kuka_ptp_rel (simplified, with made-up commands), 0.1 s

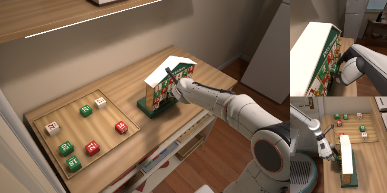R joints 19 -3 125 -66 33 116, 587 -248 138, 53 3 -85, 4 -100 -1, 22, tips 20 37 176, 21 95 178, 9 64 89, -15 61 79, -31 59 72. Torso joints 448. Base. Camera 89 345 852, 55 -44 -71, -58 -81 6

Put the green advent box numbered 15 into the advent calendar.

PTP_REL {A1 -0.06, A2 0.26, A3 -0.42, A4 0.22, A5 0.37, A6 -0.39}
GRIP(6.8)
